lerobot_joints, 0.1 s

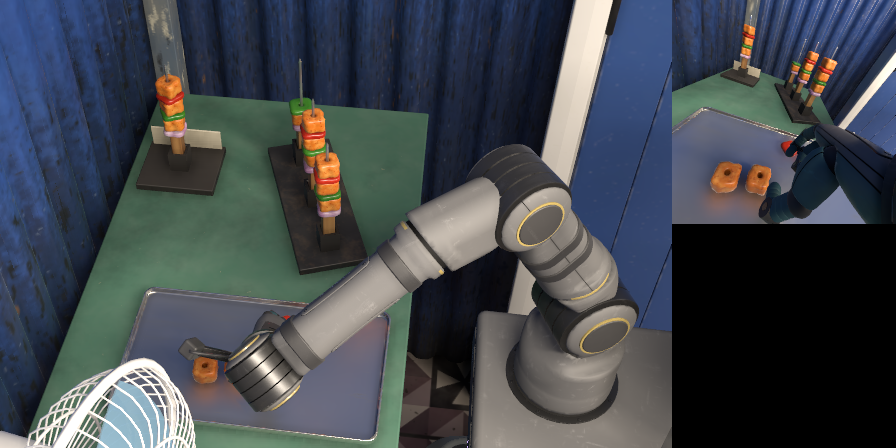R joints -25 22 9 98 -43 84 163, 464 97 834, 39 -12 -91, -29 -96 1, 24, tips 14 14 91, 14 65 92, 6 36 62. Torso joints 369. Base. Camera 260 753 1814, 10 -67 -74, -99 -14 0
{"j1.pos": -25.5, "j2.pos": 21.7, "j3.pos": 8.7, "j4.pos": 97.6, "j5.pos": -43.1, "j6.pos": 83.7, "j7.pos": 162.7, "grip.pos": 30, "thumb_x.pos": 13.6, "thumb_y.pos": 13.8, "thumb_z.pos": 90.6, "index_x.pos": 13.6, "index_y.pos": 65.0, "index_z.pos": 91.8, "middle_x.pos": 5.5, "middle_y.pos": 36.5, "middle_z.pos": 62.4, "t1.pos": 369.2, "forward.pos": 0.0, "left.pos": 0.0, "turn_left.pos": 0.0}

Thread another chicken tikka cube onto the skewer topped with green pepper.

{"j1.pos": -25.7, "j2.pos": 22.4, "j3.pos": 8.7, "j4.pos": 99.7, "j5.pos": -44.0, "j6.pos": 80.8, "j7.pos": 163.6, "grip.pos": 30, "thumb_x.pos": 13.0, "thumb_y.pos": 13.9, "thumb_z.pos": 90.6, "index_x.pos": 13.6, "index_y.pos": 65.1, "index_z.pos": 91.8, "middle_x.pos": 5.5, "middle_y.pos": 36.5, "middle_z.pos": 62.1, "t1.pos": 369.2, "forward.pos": 0.1, "left.pos": 0.0, "turn_left.pos": 0.0}
